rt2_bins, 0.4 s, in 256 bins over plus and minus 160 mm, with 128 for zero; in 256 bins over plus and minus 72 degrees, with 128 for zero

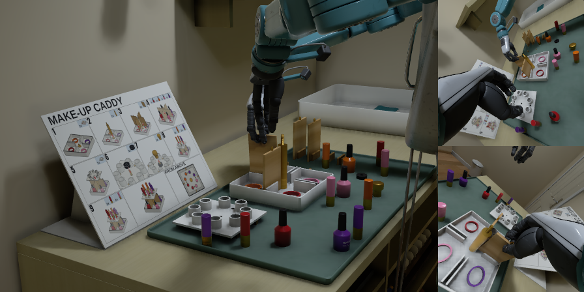R 512 0 141, -6 4 -100, 2 100 4, 1, tips 15 38 124, 24 54 125, 6 55 125. L 356 260 258, 0 0 -100, -71 71 0, 35, tips 15 -22 124, 24 -72 125, 6 -72 125. Base. Camera -208 1301 562, 52 -80 -28, -84 -54 -2

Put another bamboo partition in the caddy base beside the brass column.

0 128 128 119 128 124 128 254 128 118 131 129 132 130 128 132 130 128 128 128 128 128 128 162 128 128 128 128 128 128 128 128 128 128 128 128
